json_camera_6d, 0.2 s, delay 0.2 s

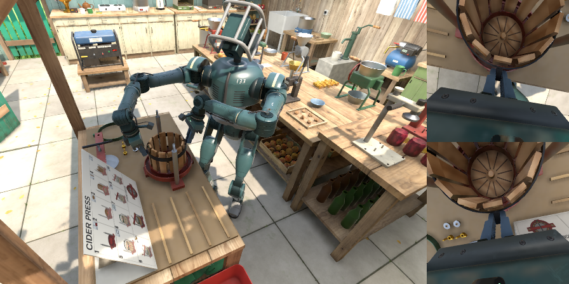R -320 46 1011, 18 69 70, 42 59 -69, 12. L -122 -11 1083, -34 81 48, -42 -59 69, 12. Base. Camera 846, 5 -77 -64
{"right": {"position": [-0.320, 0.046, 1.011], "rotation": [0.889, -0.418, 0.187, 0.422, 0.588, -0.690], "gripper": 0.012}, "left": {"position": [-0.122, -0.011, 1.083], "rotation": [-0.841, -0.032, -0.541, -0.422, -0.588, 0.690], "gripper": 0.012}, "base": [0.000, 0.000, 0.000]}

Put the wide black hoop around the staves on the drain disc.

{"right": {"position": [-0.323, 0.082, 1.040], "rotation": [0.892, -0.403, 0.203, 0.421, 0.584, -0.694], "gripper": 0.000}, "left": {"position": [-0.123, 0.027, 1.115], "rotation": [-0.835, -0.032, -0.549, -0.430, -0.584, 0.689], "gripper": 0.000}, "base": [0.000, 0.000, 0.000]}
